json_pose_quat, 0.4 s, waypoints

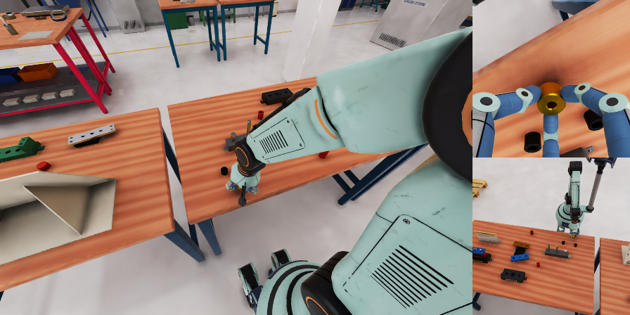R 324 63 32, 20 4 -98, 83 53 19, 25, tips 0 -21 145, 18 10 145, -18 10 145. Base. Head -20 52. Camera 46 184 575, 58 -21 -78, -35 -94 0
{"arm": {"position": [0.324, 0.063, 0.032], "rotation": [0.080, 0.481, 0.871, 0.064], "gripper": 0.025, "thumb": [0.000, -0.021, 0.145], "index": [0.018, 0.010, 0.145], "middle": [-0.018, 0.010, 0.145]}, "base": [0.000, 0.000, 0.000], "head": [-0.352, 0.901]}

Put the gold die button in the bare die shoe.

{"arm": {"position": [0.325, 0.063, 0.153], "rotation": [0.079, 0.481, 0.871, 0.065], "gripper": 0.011, "thumb": [0.000, -0.004, 0.137], "index": [-0.003, -0.002, 0.133], "middle": [0.004, -0.002, 0.132]}}
